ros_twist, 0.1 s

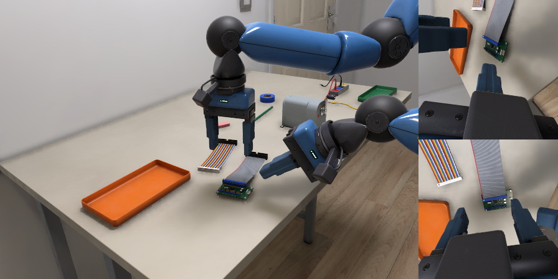R 623 -78 101, 0 -1 -100, -95 32 -1, 68. L 547 -12 77, 77 -27 -58, -55 20 -81, 0. Camera 578 574 416, 13 -90 -42, -99 -11 -6

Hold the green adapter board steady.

right_twist: {linear: {x: 0.000, y: 0.000, z: 0.000}, angular: {x: 0.00, y: 0.00, z: 0.00}}
right_gripper: {position: 0.068}
left_twist: {linear: {x: 0.000, y: 0.000, z: 0.000}, angular: {x: 0.00, y: 0.00, z: 0.00}}
left_gripper: {position: 0.000}
